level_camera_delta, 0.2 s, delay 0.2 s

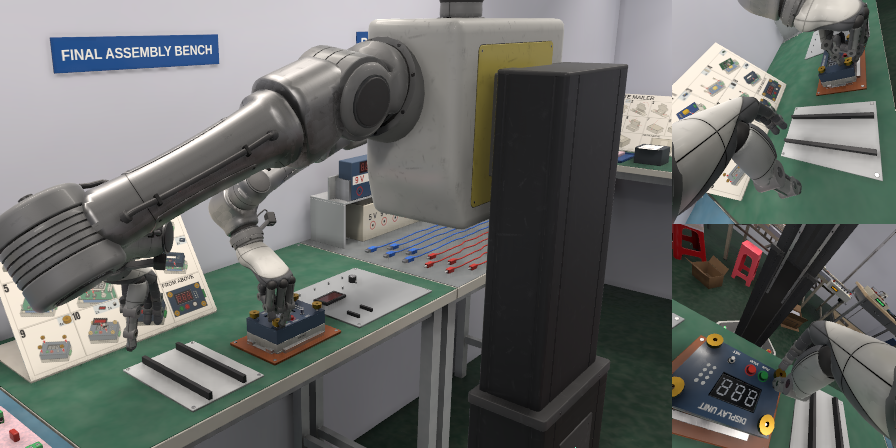R -114 542 1208, 0 100 1, 68 1 -74, 4, tips 16 36 134, 17 66 135, 7 48 68, -11 46 61. L -330 504 1074, 0 100 0, -3 0 -100, 84, tips 11 -1 133, 26 -101 135, 7 -101 135, -11 -43 71. Base. Camera 1418, 0 28 96, 100 0 0

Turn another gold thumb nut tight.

R500500499499550500496t500503499i500497499m500500500r500500499 L500500500500500500501t500500500i500500500m500500500r500500500 B500500500
